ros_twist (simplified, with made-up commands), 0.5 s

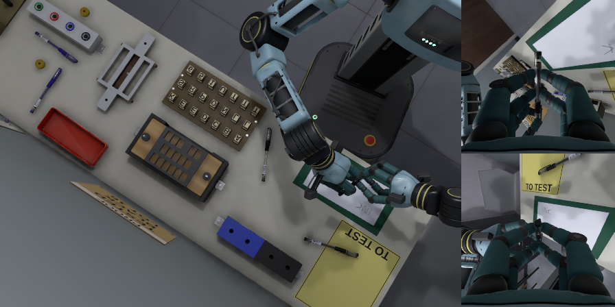R 446 -59 167, 11 66 -74, -2 -74 -67, 3, tips 18 -9 130, 19 10 130, -19 4 130, -19 -5 130. L 408 -15 124, -2 -74 -67, 72 45 -52, 3, tips 19 9 130, 19 -10 130, -19 -10 130, -19 9 130. Base. Camera 594 -286 1186, -10 -5 -99, -40 91 -1

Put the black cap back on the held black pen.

right_twist: {linear: {x: 0.002, y: -0.002, z: 0.003}, angular: {x: 0.00, y: 0.00, z: 0.00}}
right_gripper: {position: 0.000}
right_thumb: {thumb_x: 0.000, thumb_y: -0.036, thumb_z: 0.023}
right_index: {index_x: -0.002, index_y: 0.053, index_z: 0.053}
right_middle: {middle_x: 0.000, middle_y: 0.048, middle_z: 0.047}
right_ring: {ring_x: 0.000, ring_y: -0.049, ring_z: 0.047}
left_twist: {linear: {x: 0.000, y: 0.000, z: 0.001}, angular: {x: 0.00, y: 0.00, z: 0.00}}
left_gripper: {position: 0.000}
left_thumb: {thumb_x: 0.000, thumb_y: 0.009, thumb_z: 0.009}
left_index: {index_x: 0.002, index_y: -0.010, index_z: 0.017}
left_middle: {middle_x: 0.002, middle_y: -0.011, middle_z: 0.015}
left_ring: {ring_x: 0.001, ring_y: 0.012, ring_z: 0.016}
cmd_vel: {linear: {x: 0.000, y: 0.000}, angular: {z: 0.000}}
